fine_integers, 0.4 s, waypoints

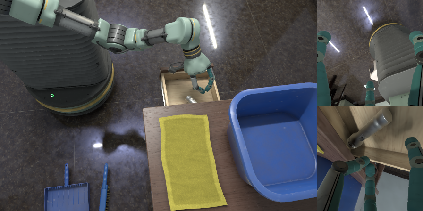R 663 -473 98, 34 -51 -79, 67 72 -17, 48, tips 0 -10 146, 67 37 150, -8 5 147. L 418 65 300, 0 0 -100, 0 -100 0, 142, tips 0 82 147, 71 -41 147, -71 -41 147. Camera 397 -832 828, 11 39 -92, 99 -13 6
66286,-47327,9781,8671,24099,-5128,4813,0,-986,14647,6670,3749,14994,-844,503,14691,41765,6495,30036,-31402,-12,30,14210,0,8201,14657,7110,-4104,14652,-7108,-4105,14653

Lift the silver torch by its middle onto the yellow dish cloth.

66221,-47607,8944,13092,22780,-2888,4795,0,-955,14721,6668,3788,14980,-831,503,14693,41761,6476,30037,-31407,-13,15,14210,0,8202,14656,7111,-4104,14652,-7108,-4105,14653
